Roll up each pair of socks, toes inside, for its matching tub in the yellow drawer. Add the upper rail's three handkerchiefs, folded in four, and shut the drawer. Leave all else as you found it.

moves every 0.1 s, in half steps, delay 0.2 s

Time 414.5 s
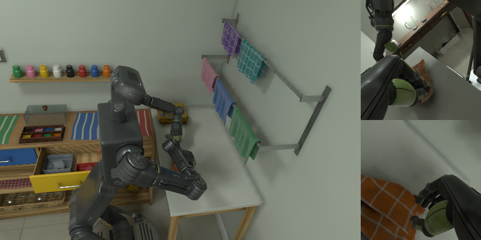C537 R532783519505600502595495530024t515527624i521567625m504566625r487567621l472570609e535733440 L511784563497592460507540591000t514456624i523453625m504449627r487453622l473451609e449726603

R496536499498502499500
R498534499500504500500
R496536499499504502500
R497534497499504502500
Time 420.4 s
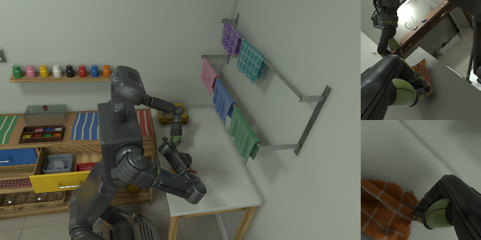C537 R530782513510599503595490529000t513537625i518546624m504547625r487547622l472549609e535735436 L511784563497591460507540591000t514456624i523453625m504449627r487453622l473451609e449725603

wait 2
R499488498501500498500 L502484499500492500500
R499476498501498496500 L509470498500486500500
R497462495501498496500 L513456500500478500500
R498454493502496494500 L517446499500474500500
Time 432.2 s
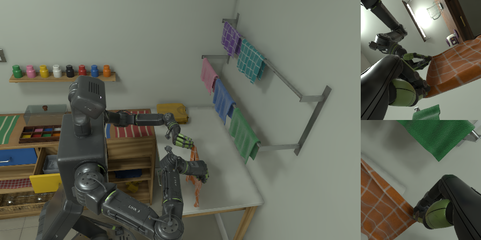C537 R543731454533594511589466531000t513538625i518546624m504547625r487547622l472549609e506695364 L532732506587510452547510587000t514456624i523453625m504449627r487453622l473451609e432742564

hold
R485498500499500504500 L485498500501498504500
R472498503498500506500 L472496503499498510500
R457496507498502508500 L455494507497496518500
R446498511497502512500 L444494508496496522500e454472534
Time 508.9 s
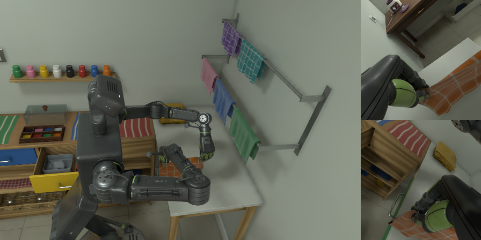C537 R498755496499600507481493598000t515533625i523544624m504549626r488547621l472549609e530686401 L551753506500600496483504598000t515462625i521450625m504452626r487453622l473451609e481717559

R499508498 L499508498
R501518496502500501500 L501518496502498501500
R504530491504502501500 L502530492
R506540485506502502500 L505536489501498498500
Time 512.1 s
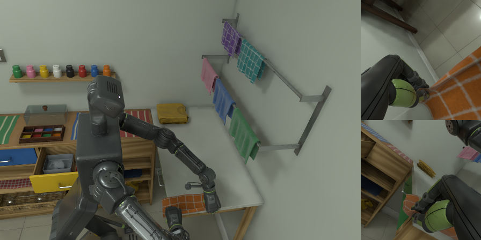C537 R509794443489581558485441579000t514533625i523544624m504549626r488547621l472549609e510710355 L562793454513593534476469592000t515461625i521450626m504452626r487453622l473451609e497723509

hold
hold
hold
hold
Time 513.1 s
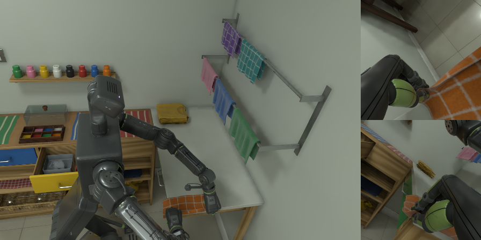C537 R510795443488580558485440579000t514533625i523544624m504549626r488547621l472549609e510711354 L562793454514593535475469592000t515461625i521450626m504452626r487453622l473451609e497723507

hold
Rt503522492i497493497m501493496r500501500l500501500 Lt502477491i499511496m501506497r500499500l500499500
Rt502515496i498501500m500499498r500505501l500504500 Lt501488495i499504498m500500498r500495500l499495500
Rt501506499i499510502m500506499r500508500l500508500 Lt500499498i500493501m500493499r500491500l499491501
Rt501504500i499510501m500507499r500508500e495502495 Lt500502499i500493500m500492499l500493500
Ri499512501m500506499r500506500l500506500 Li500491500m500492500r500494500l500495500
Rt501501500i500510500 Li500494499m500497500l501498500
Ri500504500m500501500 Li500498499
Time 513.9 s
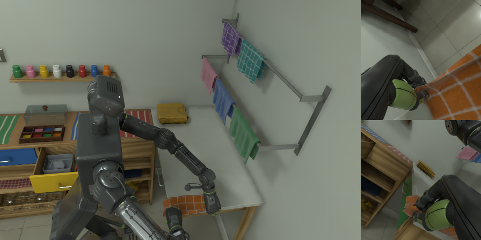C537 R509795443488580558485441579002t515537625i521552626m504555625r488555621l472557609e509711354 L562793454514593535475469592002t515462624i521446626m504445625r487445622l472443609e497723507

Rt500499500m500501500r500501500l500502500 Lt500502500i500499500m500499500r500498500l500497500
Rt500495500i500502500m500504500r500504500l500505500 Lt500504500i500498500m500496500r500496500l500495500
Lt500504500i500497500
Re495502495 L496496501
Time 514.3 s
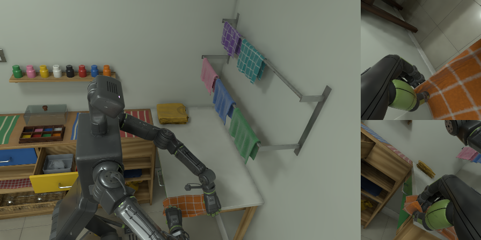C537 R509795443488580558485441579006t515537625i521558625m504558625r488558622l472560609e509711354 L562793454514593535475469592007t515464624i521441625m504442625r487442622l472440609e497723507

Lt500502500r500498500
R497496497t500496500i500504500m500504500r500505500l500504500 L498496499t500505500i500495500m500495500r500495500l500495500
R499496496t500498500i500502500m500501500r500502500l500501500 L499492498t500502500i500498500m500498500r500498500l500498500
R499492487t500492500i500507500m500507500r500508500l500507500e486500484 L501484496t500507500i500493500m500493500r500494500l500493500
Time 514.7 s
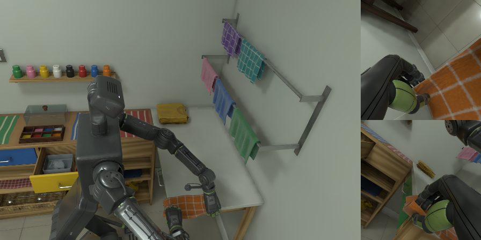C537 R509795443488580558485441579014t515532625i521561626m504562625r488561622l472564609e509712353 L562793454514593535475469592014t515468624i521439625m504439625r487438622l473436610e497723508

R498486475t500497500i500503500m500503500r500503500l500503500e476496473 L503472495t500502500i500498500m500498500r500498500l500499500
R491480465500502500500t500492500i500507500m500508500r500507500l501508500e468490465 L503452495t500505500i500495500m500495500r500495500l500495500
R481474462502504499500t500498500i500502500m500502500r500502500l501501500e459486458 L502432499498500501500
R473480470506510500500t500495500i500505500m500505500r500505500l500505500e453496459 L497438518493500504500i500498500
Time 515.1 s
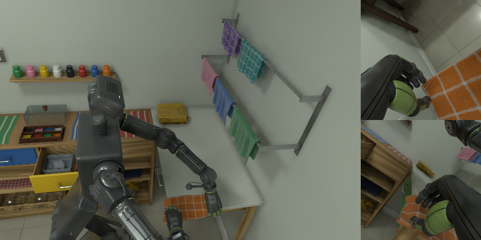C537 R509793439489580558485441579026t515527625i521567626m504567625r488568622l472570609e506711350 L563789452514593535475469592025t515473624i521433625m504433625r487433622l472431610e497722507

R466492487510520503500t500499500i500501500m500500501r500500499l499500500 L494456540484500506500
R469498500512528503500t500496500i500503500m500503500r500503500l500504500 L492474556480500507500e498496570
R472500503514528504500i500502500 L489482559479500509500e492496570
R474500504514528502500 L487486557480498507500e488506563
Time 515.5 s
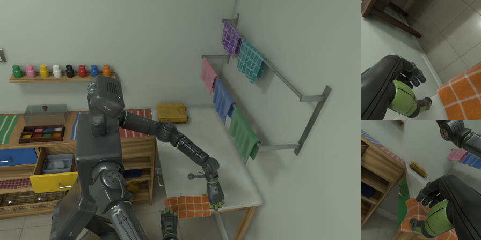C537 R504790433495577563495436577034t515522625i521571626m504571626r488571621l472574609e496711341 L563778457511596527476476594030t514476624i521431625m504430625r487430622l472428610e499717514

R476500504514528502500t501500500l501500500 L486490554480498507500e483514558
R478500505514530502500t500499500i500501500m500501500r500501500l500501500 L487492557480500507500
R478500507514530502500 L487494557480500507500
R479500509514528502500 L485496558480498507500
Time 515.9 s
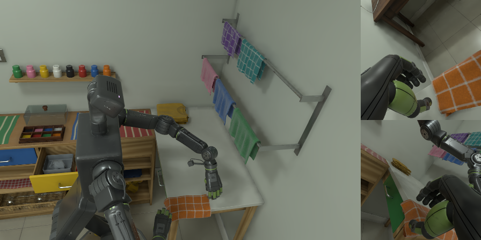C537 R500790434508570571512429569038t515520625i521573626m504573625r488574622l473576609e489715338 L560775469505599512477490597030t514476624i521431625m504430625r487430622l472428610e496718530

R481500510514528502500 L484496560482498506500
R480502511514528502500 L484498562483500504500
R479502515514528502500 L483498564483498502500
R478504519514528502500 L483498566484498500500
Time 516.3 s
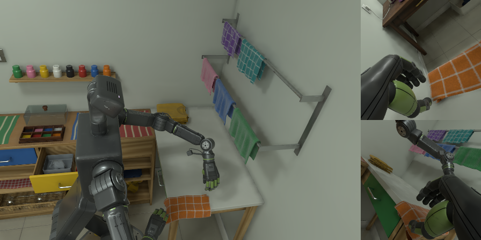C537 R496790436523563574527422557040t515519625i521574626m504574625r487575622l473577609e484722338 L558775481501600497476503597030t514476624i521431625m504430625r487430622l472428610e490722541

R480506522514528502500 L481498565484498498500e465510547
R479510524514528504500 L481500565484496498500
R480510528514528504500e483560535 L480500567486496498500
R480512530514530502500e480562538 L479500567486496496500
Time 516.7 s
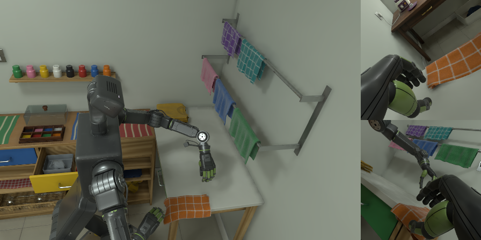C537 R493791440538555574539418541040t515519625i521574626m504574625r487575622l473577609e480732341 L554775494502599485475515596030t514476624i521431625m504430625r487430622l472428610e482726552

R479514532512530501500 L478500569485496494500
R483512533512528503500 L479500565485496494500
R486512531512524503500 L481498559487496495500
R487510526510520503500 L484500547491496496500
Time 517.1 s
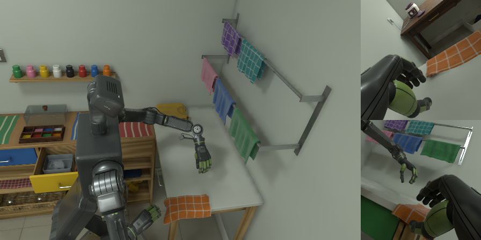C537 R490794446553549569548415523040t515519625i521574626m504574625r487575622l473577609e475745349 L550775508506596474473527592030t514476624i521431625m504430625r487430622l472428610e473729560

R491506518508516502500 L487500536493496496500
R495504511 L491498520497498497500
hold
R498498499500500500500
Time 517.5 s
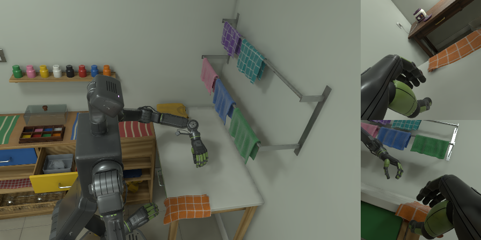C537 R488796451562546564552415510040t515519625i521574626m504574625r487575622l473577609e469755357 L547775518510594467471534589030t514476624i521431625m504430625r487430622l472428610e466731565

hold
R498498499
L498498499
hold
L501498498
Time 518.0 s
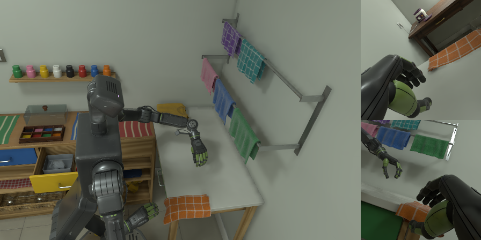C537 R488796451562546564552415510040t515519625i521574626m504574625r487575622l473577609e468756358 L547775518510594468471534590030t514476624i521431625m504430625r487430622l472428610e465731566

hold
hold
Ri500501500m500501500r500501500
R501500498501502498500t500498500i500502500m500502500r500502500l500501500
R503502495t500499500i500501500m500501500r500501500
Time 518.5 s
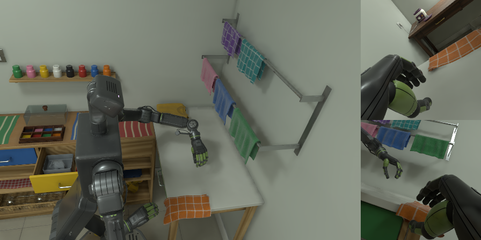C537 R488796451562546564552415510040t515519625i521574626m504574625r487575622l473577609e468756358 L548775518510594468471534590030t514476624i521431625m504430625r487430622l472428610e466731565

R504504493501500498500t500496500i500504500m500504500r500504500l500504500
R504504491499500496500l500504500
R506504493
R506504493501502496500t500495500i500504500m500504500r500504500l500504500
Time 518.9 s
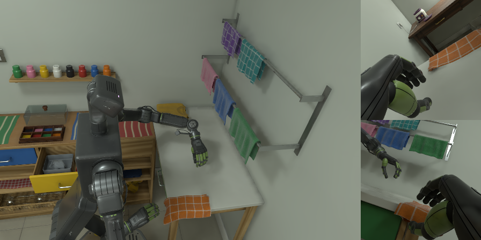C537 R489797450563545564551414510046t515517625i521577626m504577625r487578622l472580609e468756358 L547775518510594468471534590030t514476624i521431625m504430625r487430622l472428610e466731565

R506504493
R506504493501502498500
R506504493499502498500
R506504493t500497500i500504500m500504500r500504500l500503500
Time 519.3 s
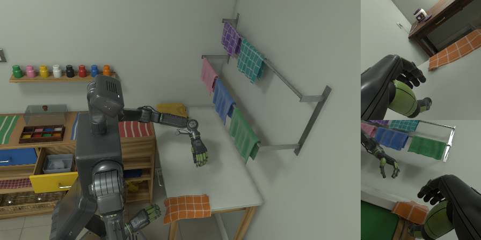C537 R490798449564543563549413509055t515512625i521582626m504582625r487582622l472584609e468756359 L547775518510594468471534590030t514476624i521431625m504430625r487430622l472428610e466731565

R508504494501500498500
R508504494501500496500
R508502494
R507502496501502498500t501498500i500501500m500501500r500501500l500501500
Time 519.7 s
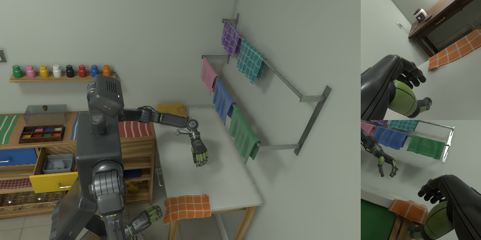C537 R492799448565542563547412509061t515509625i521585626m504585625r487586622l472587609e469756359 L547775518510594468471534590030t514476624i521431625m504430625r487430622l472428610e466731565

R507502496t501497500i500502500m500502500r500502500l501500500
R507502496l501501500
R510502494
R510502494499500498500l500501500
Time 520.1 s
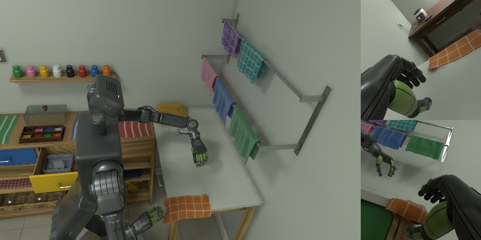C537 R494800447567541562546412508065t515507625i521587626m504587625r487587622l473588609e469756359 L547775518510594468471534590030t514476624i521431625m504430625r487430622l472428610e466731565

R509500496t500498500i500502500m500502500r500502500l500503499e512498503
R509500498
R509502498r500502500
R509502498
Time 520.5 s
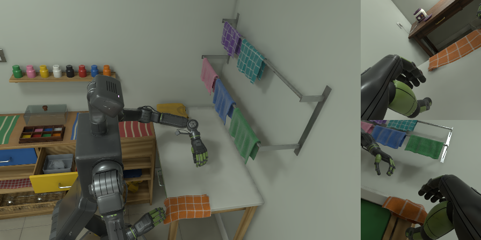C537 R497801446567541562545411509068t515505625i521588626m504588625r487589622l473591609e470755359 L547775518510594468471534590030t514476624i521431625m504430625r487430622l472428610e466731565

R509500496
R509500496t500498500i500502500m500502500r500501500l500501500
R509500498
R509500498r500501500
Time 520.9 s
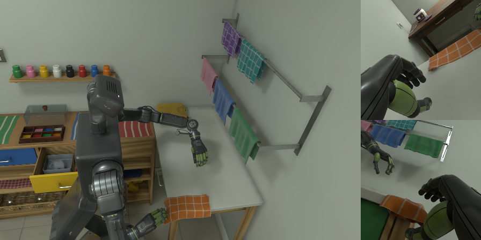C537 R499801445567541562546411509070t515505625i521589626m504589625r487590622l473592608e472755359 L547775518510594468471534590030t514476624i521431625m504430625r487430622l472428610e466731565

R511500499
R511500499r500501500l500501500
R511500499
R510500501
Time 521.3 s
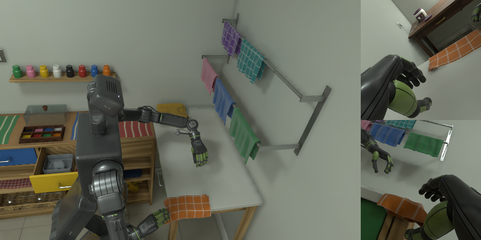C537 R502802445567541562546411509073t515503625i521591626m503591625r487591622l473592608e472755359 L547775518510594468471534590030t514476624i521431625m504430625r487430622l472428610e465731565

R510498501
R508498500
R508500500
R510500501
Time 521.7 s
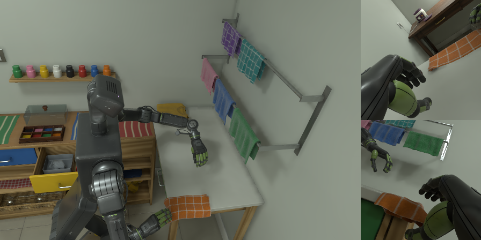C537 R504802445567541562546411509073t515503625i521591626m503591625r487591622l473593608e473754359 L547775518510594468471534590030t514476624i521431625m504430625r487430622l472428610e465731565

R510498501
R510498501
R510498501
R510498503
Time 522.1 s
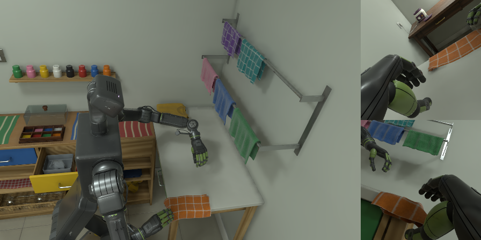C537 R507802446567541562546411509073t515503625i521591626m503591625r487591622l473593608e474754359 L547775518510594468471534590030t514476624i521431625m504430625r487430622l472428610e465731565

R510498503
R510496503
R508496500
R508496500
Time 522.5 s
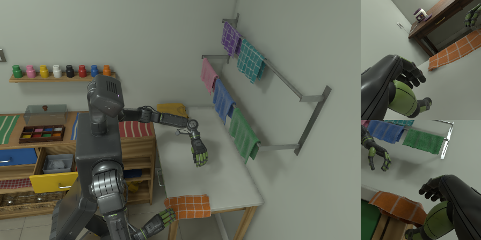C537 R509802446567541562546411509073t515503625i521591626m503591625r487591622l473593608e475754359 L547775518510594468471534590030t514476624i521431625m504430625r487430622l472428610e465731565

R510496503
R508494502
R508492502
R506492502i500501500r500496500l500496501
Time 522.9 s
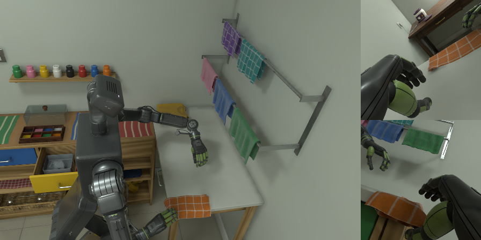C537 R511801446567541562545411509073t515503625i521591626m503591625r487591622l473593608e476754359 L547775518510594468471534590030t514476624i521431625m504430625r487430622l472428610e465731565

R503490503t500505500i500498500m501498500r500495500l500495502
R499488502t500503500i500497500m501497500r500498500l500498501
R498486501t500507500r500498500l500498500
R496486501t500499500i500501500m500499500r501500500l500499500
